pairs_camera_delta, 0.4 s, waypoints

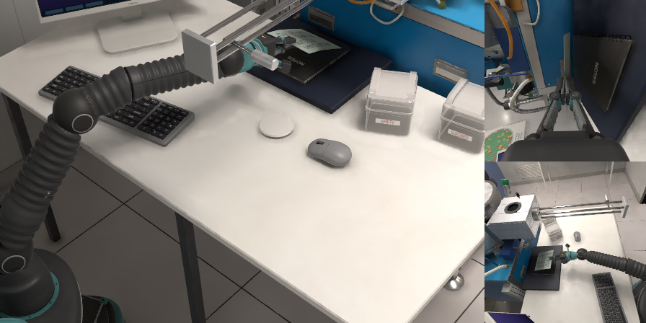R 124 -315 1954, 68 -29 67, -15 85 51, 0. Camera 1218, -4 -73 -68

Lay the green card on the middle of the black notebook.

position x=+17 y=-3 z=+38 rotation rx=+0.2 ry=-0.1 rz=-0.2 grip=+1
